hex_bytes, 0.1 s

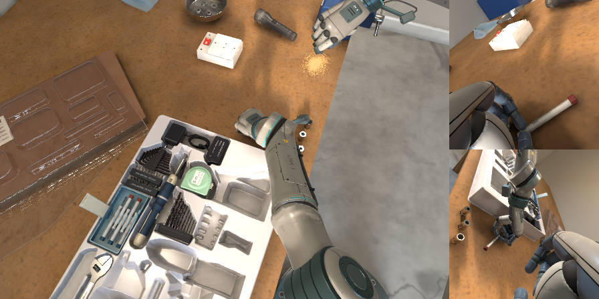R 242 568 561, -23 96 16, -79 -9 -60, 8, tips 18 29 104, 18 67 105, 7 36 87, -8 31 78, -19 32 71. L 80 742 422, 11 99 8, 53 1 -85, 0, tips 18 -38 104, 20 -54 103, 6 -33 79, -8 -29 72, -17 -31 63. Camera 738, -2 90 44, 100 2 0

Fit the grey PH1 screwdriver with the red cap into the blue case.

800800800800800800EB38008008008008008008008008008008008008008008008078017CC800800800FFF8008008008008008008018027E78017FF7F2800800800
